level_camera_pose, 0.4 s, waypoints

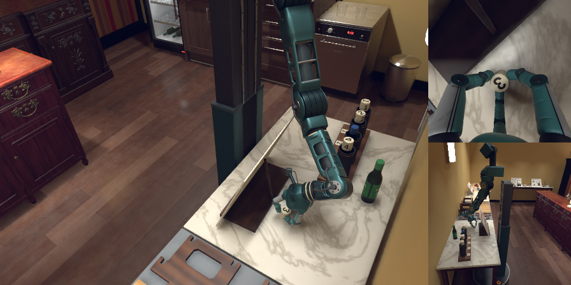R 183 916 712, -26 93 25, 93 32 -20, 29, tips 0 -21 152, 20 12 152, -21 12 152. Base. Camera 946, -4 64 77, 100 7 0
R546729428474593525593532480029t500500500i500500500m500500500 B500500500

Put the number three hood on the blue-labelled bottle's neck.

R546719426473590534593533484015t500507497i490494495m510495496
